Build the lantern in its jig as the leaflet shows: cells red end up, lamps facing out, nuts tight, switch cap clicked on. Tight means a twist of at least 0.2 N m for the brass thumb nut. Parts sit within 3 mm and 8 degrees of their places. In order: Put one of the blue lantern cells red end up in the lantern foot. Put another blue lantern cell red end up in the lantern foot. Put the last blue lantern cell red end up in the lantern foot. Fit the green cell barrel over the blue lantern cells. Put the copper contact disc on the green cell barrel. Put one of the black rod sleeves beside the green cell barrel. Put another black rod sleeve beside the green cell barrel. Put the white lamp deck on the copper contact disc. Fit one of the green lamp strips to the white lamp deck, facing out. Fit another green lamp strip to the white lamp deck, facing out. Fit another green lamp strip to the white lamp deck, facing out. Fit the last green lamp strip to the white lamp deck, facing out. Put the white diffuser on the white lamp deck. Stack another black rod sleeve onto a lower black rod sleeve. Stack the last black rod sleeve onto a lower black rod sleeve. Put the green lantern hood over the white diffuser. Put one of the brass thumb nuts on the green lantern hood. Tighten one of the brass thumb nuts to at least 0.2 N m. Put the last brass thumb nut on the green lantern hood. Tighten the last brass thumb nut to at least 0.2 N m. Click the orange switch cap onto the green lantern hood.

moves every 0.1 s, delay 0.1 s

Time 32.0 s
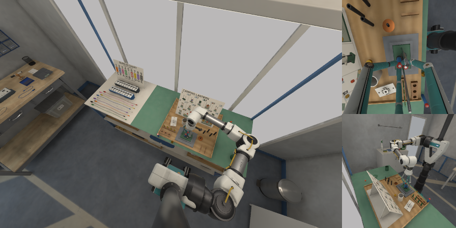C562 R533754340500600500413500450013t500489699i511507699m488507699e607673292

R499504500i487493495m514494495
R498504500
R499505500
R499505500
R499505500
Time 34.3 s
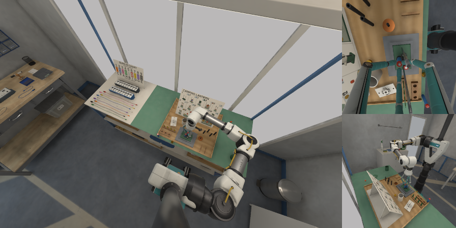C562 R533752340500600500413500450020t500484699i514508699m485509699e607672292

R499448499
R495443500500498500500t500497500
R489438500500495500500
R476441499500491500500e486469515
R459452499500490500500e473474524
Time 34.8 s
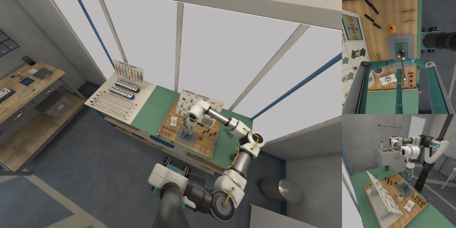C562 R530728340500600500416500446027t500480699i517510700m483510699e606660295

R444471499500489500500e461482531
R434490500500489500500
R431505499500489500500
R431516499500489500500
R433524499500489500500
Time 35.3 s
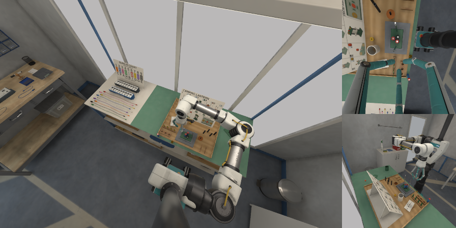C562 R506723340500600500425500433027t500480699i517510700m483510699e588656308

R435530499500489500500
R438534498500489500500
R439536498501489501500
R441539498501489501500
R443542499501489501500
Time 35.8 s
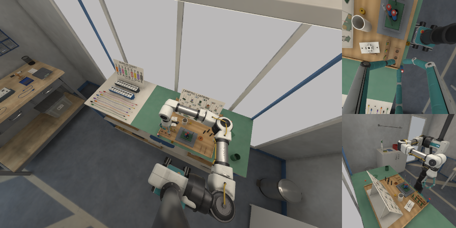C562 R480737340500600500437500422027t500480699i517510700m483510699e566663316

R448544499501490500500
R454543499501491500500
R464539499501492501500
R475533499501493501500
R486525499
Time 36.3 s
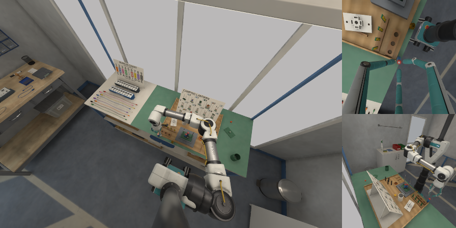C562 R463755340500600500448500415028t500480699i517510700m483510699e549673317

R494518499
R498511499500499500500
hold
hold
hold
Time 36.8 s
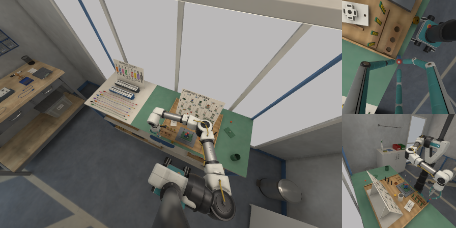C562 R462760339500600500450500414028t500480699i517510700m483510699e547675317

hold
R500505499
R500510499
R500515499500500501500
R500514499
R500513499
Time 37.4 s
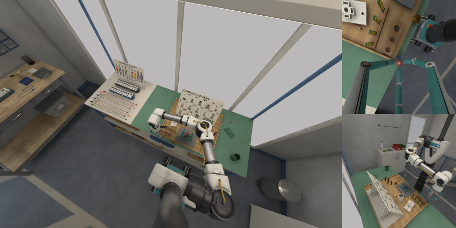C562 R462765339499600500450500414028t500480699i517510700m483510699e547678316

R500510499
hold
hold
hold
Rt500502500i497498500m502499500
Rt500505500i495497500m504498500
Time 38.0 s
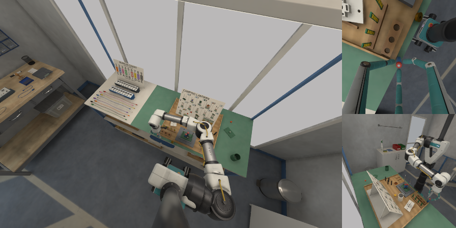C562 R462767339499600500450500414027t500480699i517510700m483510699e547679316

hold
Rt500505500i495497500m504497500
Rt500505500i495497500m504497500
Rt500505500i495497500m504497500
Rt500502499i496498498m503499499
Rt500506498i491495496m508495497
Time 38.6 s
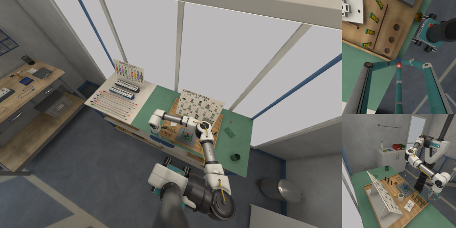C562 R462767339499600500450500414015t500487700i511507701m487507700e547679316

Rt500510496i486492494m513492495
Rt500511496i486491494m514492494
R499498499
R499492499
R500483499
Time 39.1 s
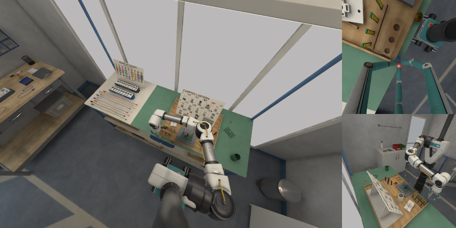C562 R462766339499600500450499414013t500487699i510506700m488507699e547679316

R502470499
R506459499
R519452498500499500500
R533450496500498499500
R547453495
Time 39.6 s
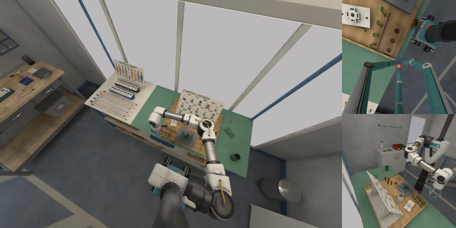C562 R465753339499600500450500413013t500487699i510506700m488507699e554670317

R554456494500498500500
R558460494500498500500
R559463494499498500500
R561466494499498499500
R562469494499498499500
